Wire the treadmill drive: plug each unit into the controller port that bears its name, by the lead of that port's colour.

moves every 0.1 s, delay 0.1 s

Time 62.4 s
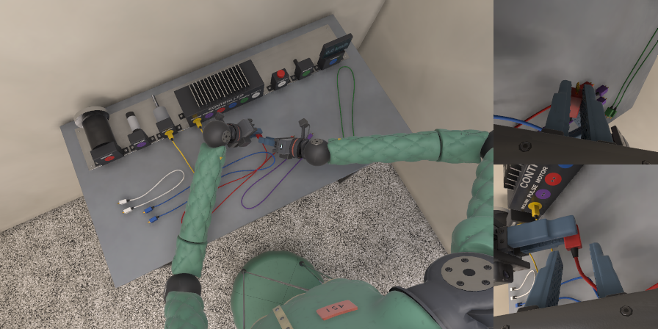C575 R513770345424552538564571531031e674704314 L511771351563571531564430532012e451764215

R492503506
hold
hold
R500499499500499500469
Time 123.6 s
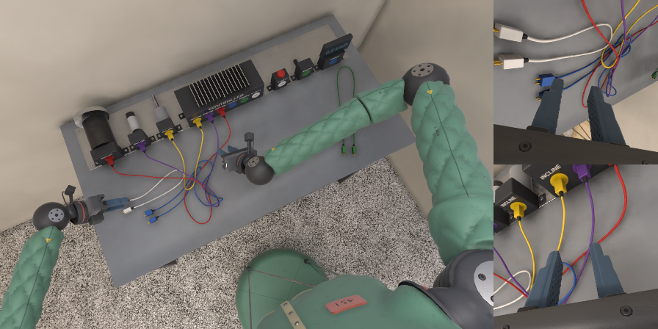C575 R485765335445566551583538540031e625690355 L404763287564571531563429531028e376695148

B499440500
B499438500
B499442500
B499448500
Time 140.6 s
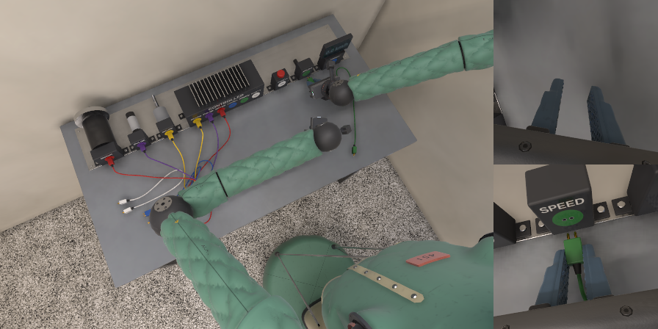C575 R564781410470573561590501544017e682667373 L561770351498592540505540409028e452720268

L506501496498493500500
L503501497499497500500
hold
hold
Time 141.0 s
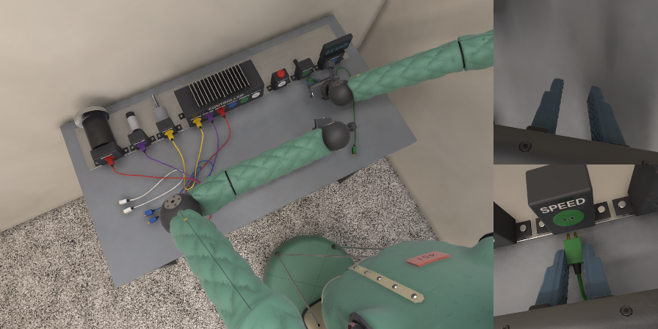C575 R563781410470573561590501544017e682667373 L563771350496592538512538408028e455722269

hold
R499498502 L499500499
R497497505501499499500
R496497507
R496499506
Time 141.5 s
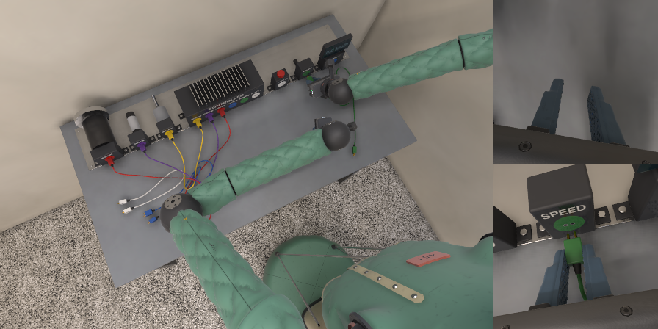C575 R563780412470573562590500545017e681666373 L563771350496592538512538408028e455722269

R496500506
R496500506
R496500507
R496500508
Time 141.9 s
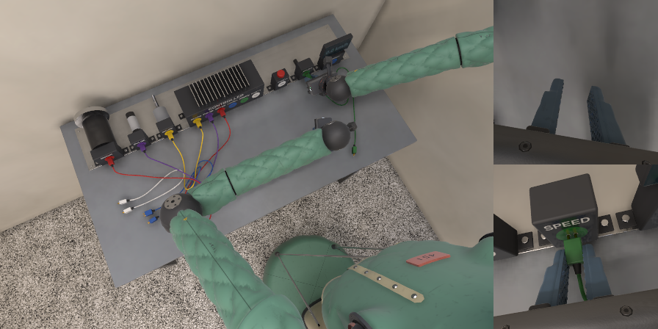C575 R561780414470573561590499545017e679666374 L563770350496592538511538408028e455722270

R496501510
R495501511
R496501508
R497501507
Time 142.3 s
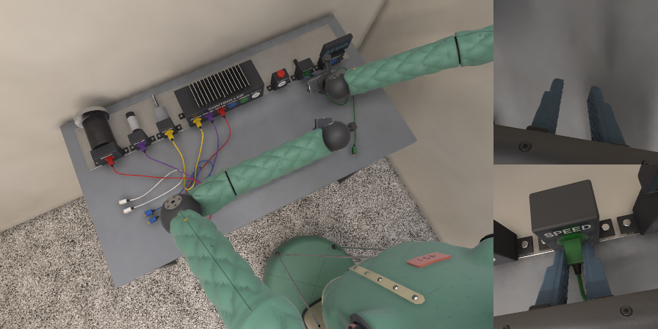C575 R561780415470573561590500545017e678666374 L563770350496592538511538408028e455722269

R499500502
R501500497
R501499496e500500500
R501499496e498498501
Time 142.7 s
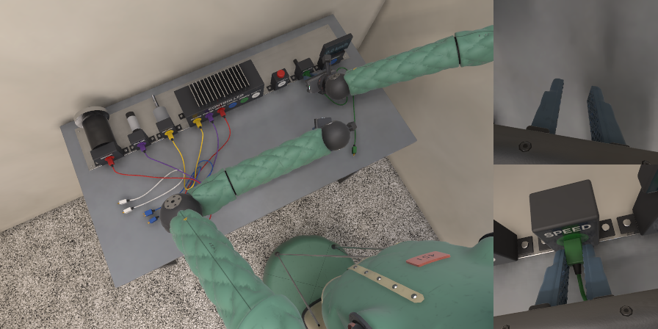C575 R561780415470573562590499545017e679666374 L562771351496592538512538408028e455722269

hold
hold
R501499497500500500514
hold
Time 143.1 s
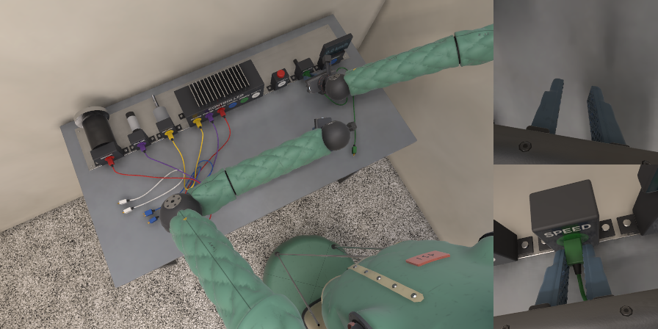C575 R561780415470573562590500545017e679666374 L563771350496592538512538408028e455722269

hold
hold
R500499498
R501496496 L502501498499497500500
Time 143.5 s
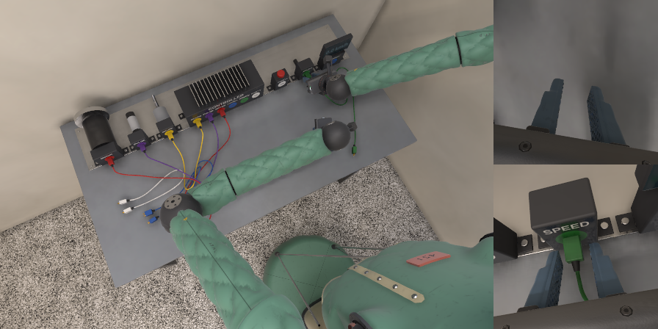C575 R561780414470573562590500545031e679666374 L563771350496592538511538408028e455722269

R503492492 L505501497498494500500
R505486487 L511502494497489499500
R506482483 L515502493496484499500
R505483485 L518503491495482499500e523503515
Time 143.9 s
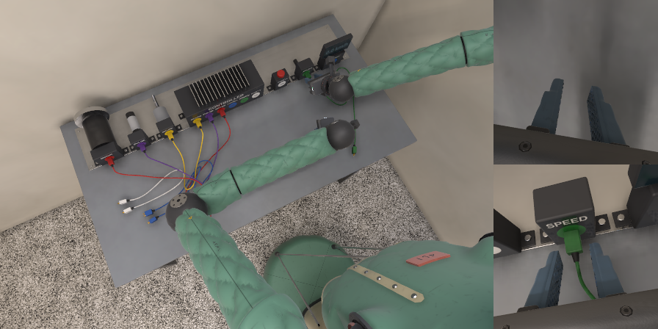C575 R563775410470573562590500545031e683663373 L567771349492594533525534409028e461726271

R505488488 L518503492495481498500e518489525
R502494493 L517502492495481498500e516487525
L519503491495480498500e519492521
L519502491495480497500e520495517
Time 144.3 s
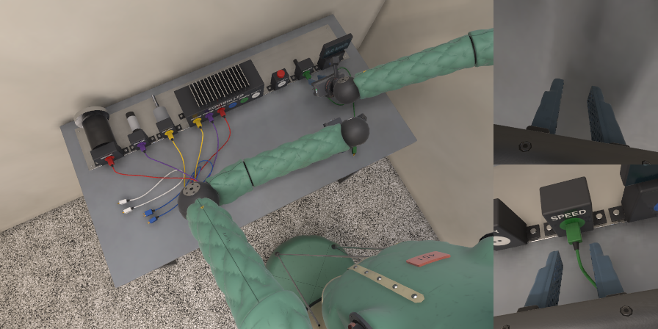C575 R565772407470573562590500545031e686662372 L574772346486596523550527418028e468723280

L519503491495481497500e518495515
L520503491495481496500e517496513
L520503491496480496500e518502508
L520503491496480496500e516501509
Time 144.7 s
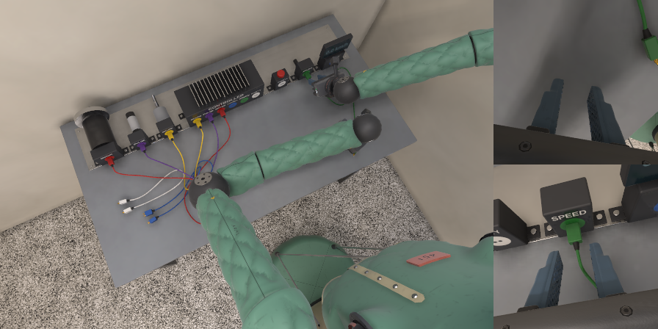C575 R565772407470573562590500544031e685662372 L583774343486598513572519433028e475722285

L520503491496480495500e516503507
L520502492497481495500
L520503491497481495500
L521502491497480495500
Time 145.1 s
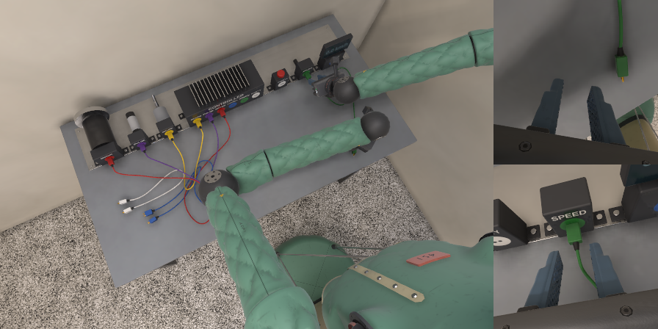C575 R565772407470573562590500544031e686662372 L591775340491599505589510456028e482726286

L521502492498481495500
L521503492499482495500
L518503493499483495500e512510495
L514501495499486496500e506501501
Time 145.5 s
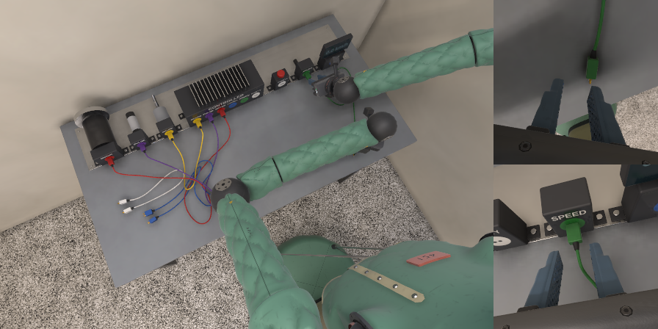C575 R565772407470573562590500544031e685662372 L600776338497600501598503481028e489733283

L509501497500491497500e502496505
L505501497500496498500e501497503
hold
L500499499500500500500
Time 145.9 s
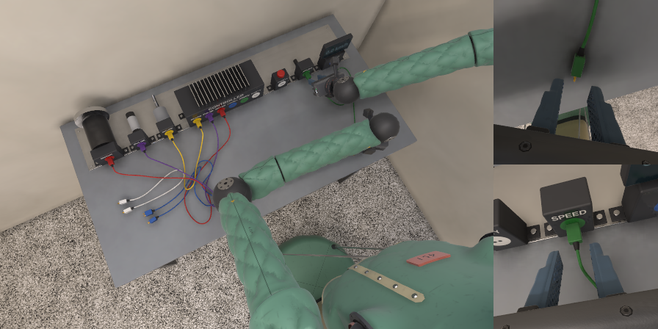C575 R565772408470573562590500544031e685662372 L603776337500600500599500489028e490732284

L499500499
L499501499500500500497
L498508499
L498515499500499500500
L498523499
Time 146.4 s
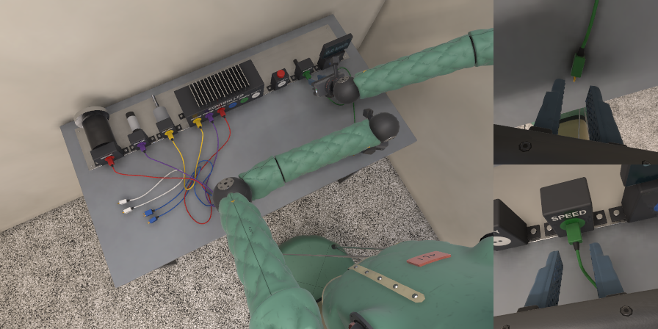C575 R565772407470573562590500545031e685662372 L602778337500600500599500489025e489732283

L499526499
L499522499
L499515499
L500507499
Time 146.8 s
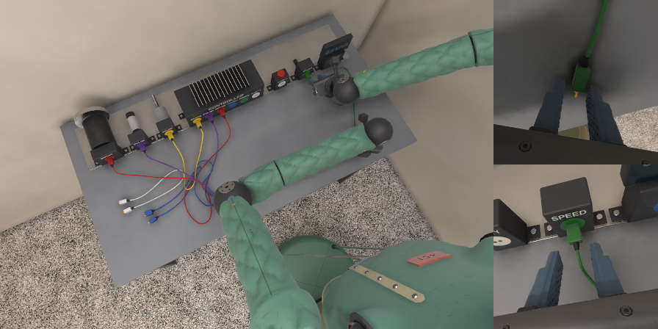C575 R565772407470573562590500544031e685662372 L602787337500600500599500490025e490735281

hold
hold
L499500499500500500475
hold
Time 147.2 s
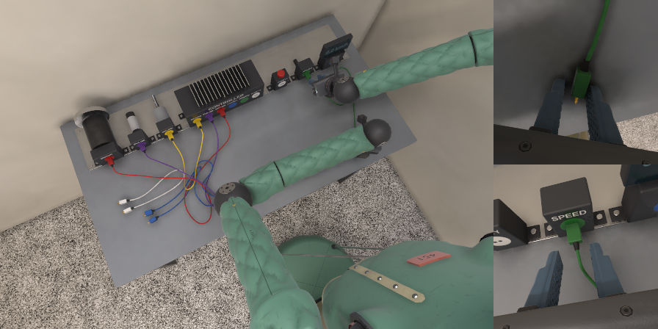C575 R565772407470573562590500544031e685662372 L602788337500600500599500490025e490735281

hold
hold
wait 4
L500495499
L499489499
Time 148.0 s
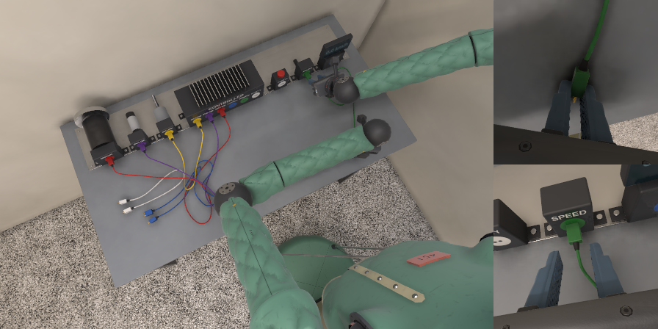C575 R565772407470573562590500545031e685662372 L602788337500600500599500490012e490735281

L497483500501502501500
L494482501501506502500
L490485503501511503500
L486491505501515504500
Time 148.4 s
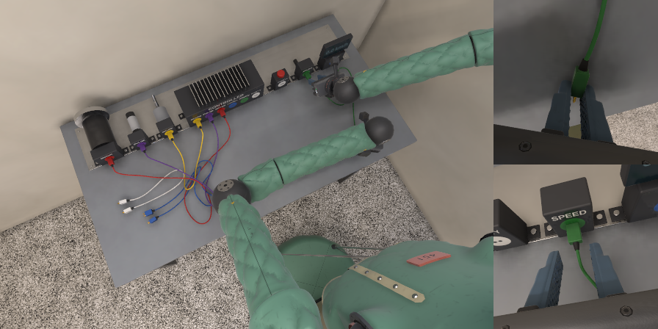C575 R565772407470573562590500545031e685662372 L600782338498600501599502484012e488730284

L484496507501518505500
L483497508502519506500
L482497508503520505500
L482497508503519505500
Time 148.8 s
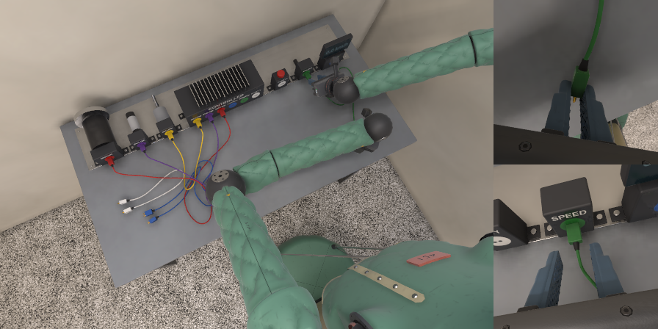C575 R565772407470573562590500545031e685662372 L594780341491600504591510460012e483722289

L482498508503520505500
L483498508503519505500
L483498508504519504500
L483497509505520504500
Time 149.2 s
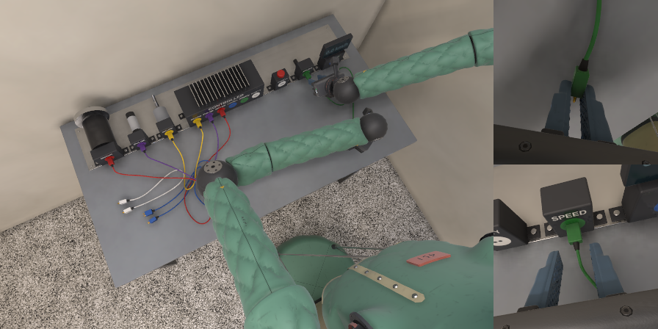C575 R565772407470573562590500545031e685662372 L587779345486598511576518438012e477713293

L484497508505520504500
L484497508505519504500
L484498509505519503500
L484497509505520502500
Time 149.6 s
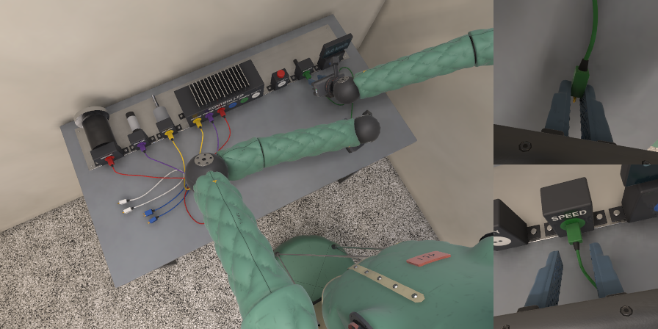C575 R565772407470573562590500545031e685662372 L580778348485596522554527420012e470705295

L484497509505519502500
L484497508505519502500
L485497508506519502500
L485498508506520501500
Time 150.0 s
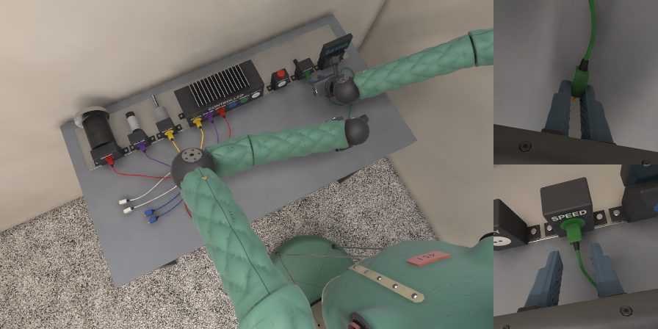C575 R565772407470573562590500545031e685662372 L574777352490594532530534411012e463697295

L486497509506520500500
L486497508506519500500
L486496508506519500500
L485498507506520500500
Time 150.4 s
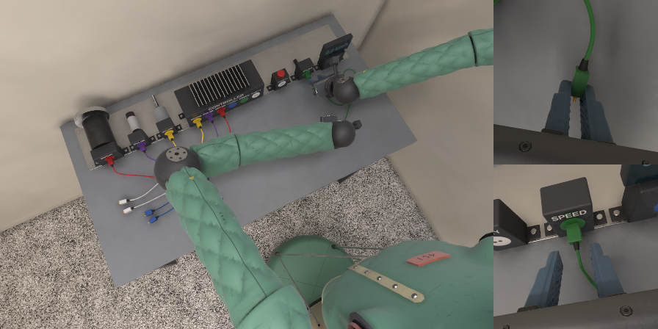C575 R565772407470573562590500545031e686662372 L568776356499591542504542409012e454690292

L486497508506519499500
L486497507506519498500
L487496507506519498500
R499500498 L487497507506519498500
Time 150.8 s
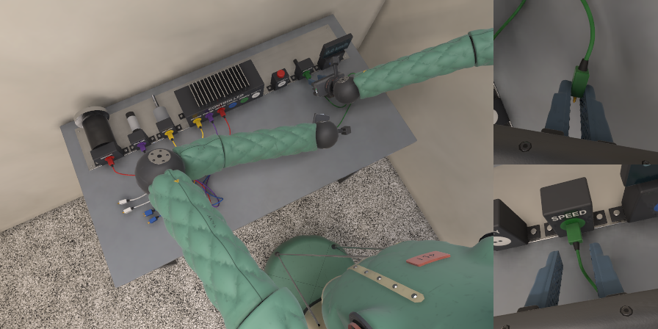C575 R565772407470573562590500545031e686662372 L562774359513587548480550416012e445683288

R498499493499500502500 L486498507505520498500
R496499485497500505500 L486497507505520497500e483477494
R494498473495500510500 L487496506505519496500e485474496
R492497463494500514500 L487496505505519496500
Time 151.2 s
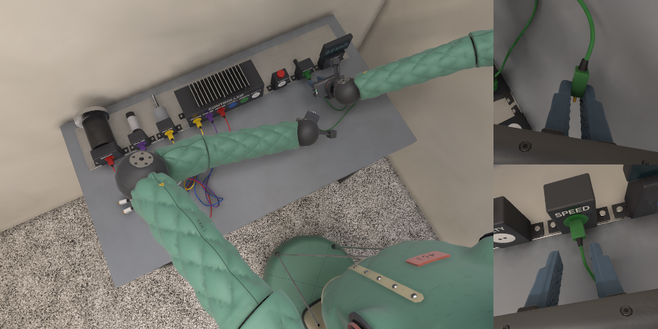C575 R564772404466573560589505544031e688663371 L556773363529582549459557428012e438674285

R491496456493500517500 L487497505505519496500
R489495454492500518500 L487498505504520496500
R488495453491500519500 L487497505504520496500
R488495454491500519500 L487496506504520496500
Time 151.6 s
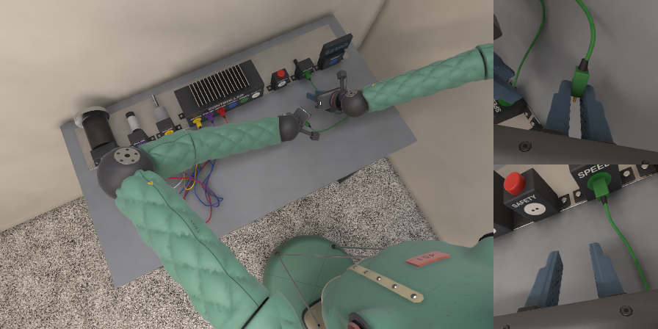C575 R560770386450569552586530542031e698671365 L552772365546577544445564446012e436660287

R489496453492500519500e517522484 L487497504503519495500
R490495454493500518500 L488497504502517495500
R490494455492500518500 L490497503502513497500
R490495458492500517500 L493498501501509498500
